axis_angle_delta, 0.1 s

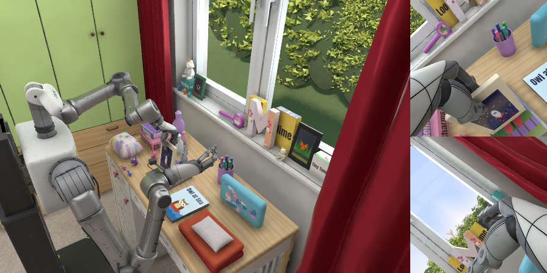R 526 -329 177, 80 58 14, 56 -81 18, 104, tips 9 -10 133, 25 112 135, 7 113 135, -11 113 131. L 529 -65 27, -13 1 -99, -99 5 13, 6, tips 17 -40 134, 24 -62 135, 6 -61 135, -12 -60 131. Camera -7 -1109 838, 49 68 -54, 82 -57 3

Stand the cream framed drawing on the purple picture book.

right position: 0.0 0.0 0.0
left position: 0.0 0.0 -0.1; rotation: 0.22 0.92 -0.31 0.1; gripper: 0.0; thumb: -0.1 -1.9 -0.8; index: -0.2 1.2 -0.5; middle: 0.0 0.5 -0.3; ring: 0.0 0.2 0.0
